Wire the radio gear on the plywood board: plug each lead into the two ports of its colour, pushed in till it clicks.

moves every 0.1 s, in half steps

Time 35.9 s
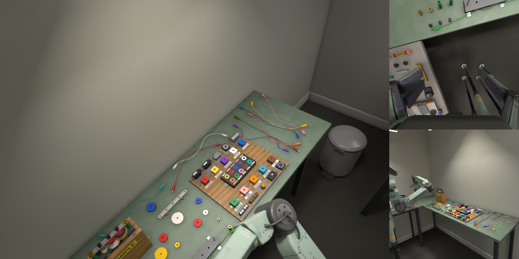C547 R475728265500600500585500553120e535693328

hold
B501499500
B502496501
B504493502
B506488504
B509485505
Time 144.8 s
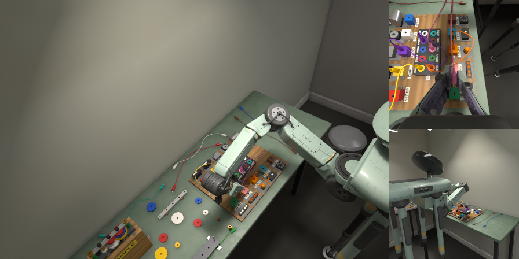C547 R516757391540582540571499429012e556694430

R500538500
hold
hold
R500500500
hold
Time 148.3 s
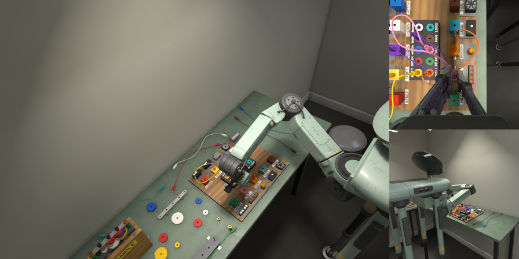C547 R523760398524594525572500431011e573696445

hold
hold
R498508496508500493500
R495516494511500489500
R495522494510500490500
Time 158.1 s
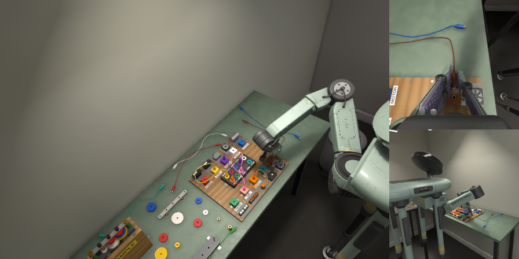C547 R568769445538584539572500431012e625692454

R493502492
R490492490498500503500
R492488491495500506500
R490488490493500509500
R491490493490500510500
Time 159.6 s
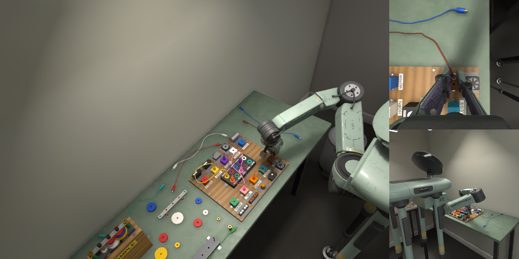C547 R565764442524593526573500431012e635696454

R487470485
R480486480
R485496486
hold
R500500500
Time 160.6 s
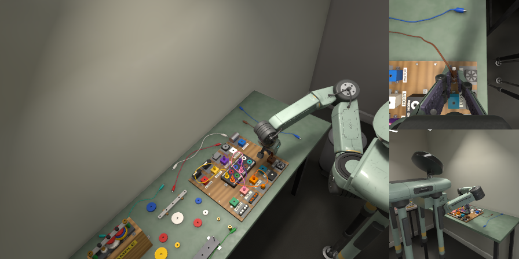C547 R561762438527592528572500431011e628692454

R498520499
R501518498
R500512500
R500510500
R500512500
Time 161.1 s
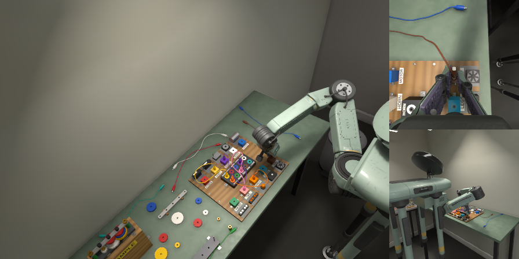C547 R561765438528592529572500431011e626693455

R502516501
R502516501
R502520501
R502522501
R502522501
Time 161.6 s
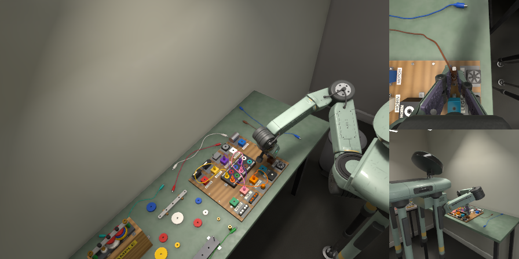C547 R561767438528592529572500431012e626694455

R502522501
R503524502
hold
hold
hold
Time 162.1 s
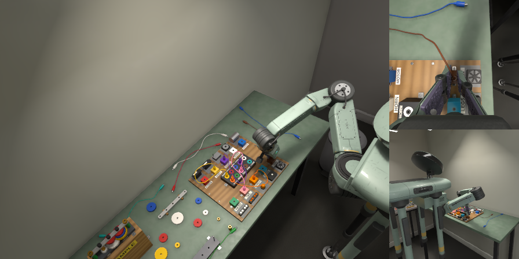C547 R561768438527592529572501431011e626694455

R502510501
R500504500498500499510
R500504500498500499506
hold
hold
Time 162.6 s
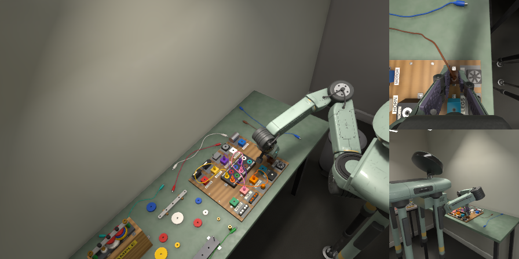C547 R561769438528592529572500431017e626695456

R498492499
R500462500
R500426500499506502506
R500394500496520505500e522474482
R499380504495536506500e516492492
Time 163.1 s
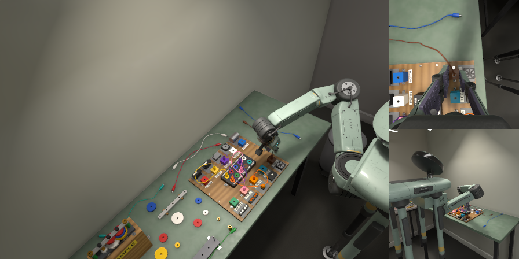C547 R561752438528593525566500425023e629690453

R493384532493548509500e513492493
R483402565491554511500
R475442597493558512500
R468474620495560514500
R466496633496562515500
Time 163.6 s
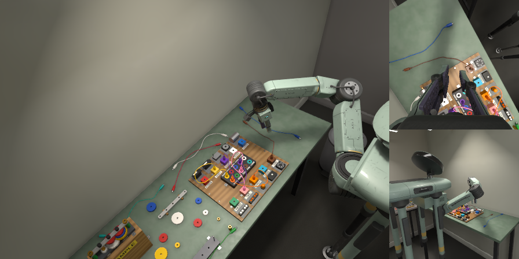C547 R555735459525597505522499402023e630689452

R466502633499562514500
R464502631501564516500
R463504633505564516500
R464508631506562515500
R466518628508560516500
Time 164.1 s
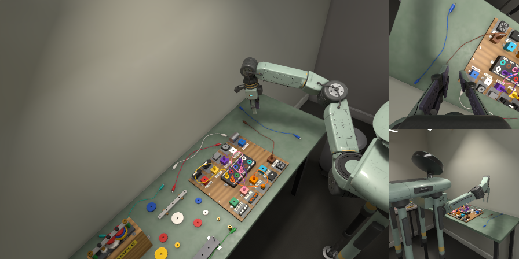C547 R546735492512599495468499405023e620694456

R471552612509558515500
R477588586510554513500
R486610550510548510500
R494610521508540509500
R499592504506526505500
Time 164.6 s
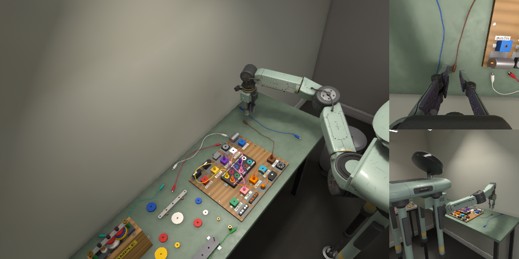C547 R542758507501600498432499427023e618705461

R500568500505512504500
R498540499
hold
hold
hold
R492532504500520500497
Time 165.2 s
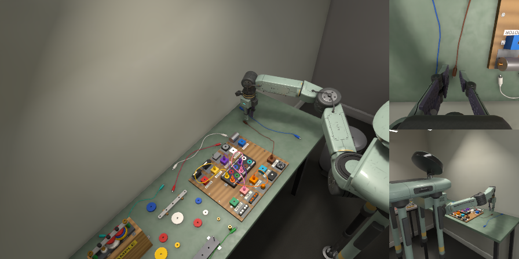C547 R542765507500600500430500429023e620709462

R484562508500536497497
R485574506500530497500
R493560502500514500489
R500534500
hold
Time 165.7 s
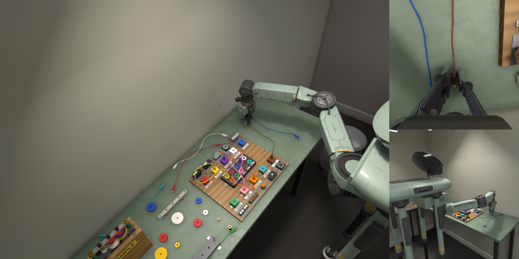C547 R540779508500600499418500443012e618715463

hold
hold
hold
R500464500
R500422500498498499500
R500382500494498495500
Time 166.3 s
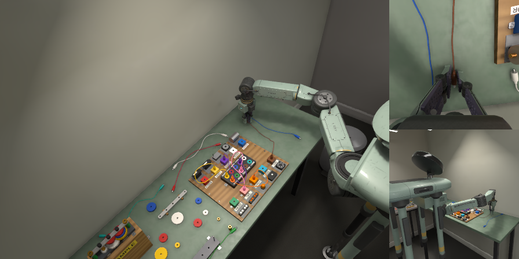C547 R540772508500600499418500442012e618712462

R498366499489496491500
R498360499487494490500
R500362490486494489500
R501394453484494488500
R499432410484494488500
